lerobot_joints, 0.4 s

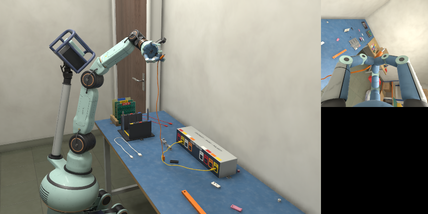R joints 59 -7 52 -38 69 101, 207 -424 1399, -17 -95 -25, -87 3 49, 0, tips 0 -8 133, 6 3 131, -6 6 134. Torso joints 22. Base. Camera -724 -1490 1669, 62 71 -34, 76 -65 2
{"j1.pos": 59.4, "j2.pos": -6.6, "j3.pos": 52.2, "j4.pos": -37.9, "j5.pos": 69.5, "j6.pos": 101.1, "grip.pos": 0, "thumb_x.pos": 0.0, "thumb_y.pos": -8.1, "thumb_z.pos": 132.8, "index_x.pos": 6.1, "index_y.pos": 3.0, "index_z.pos": 130.8, "middle_x.pos": -6.2, "middle_y.pos": 6.3, "middle_z.pos": 133.8, "t1.pos": 22.3, "forward.pos": 0.0, "left.pos": 0.0, "turn_left.pos": 0.0}

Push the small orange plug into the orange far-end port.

{"j1.pos": 57.6, "j2.pos": -7.3, "j3.pos": 52.6, "j4.pos": -41.7, "j5.pos": 69.7, "j6.pos": 102.9, "grip.pos": 7, "thumb_x.pos": 0.0, "thumb_y.pos": 8.6, "thumb_z.pos": 118.9, "index_x.pos": -12.1, "index_y.pos": -7.1, "index_z.pos": 112.8, "middle_x.pos": 14.4, "middle_y.pos": -9.0, "middle_z.pos": 110.7, "t1.pos": 22.3, "forward.pos": 0.1, "left.pos": -0.1, "turn_left.pos": 0.0}
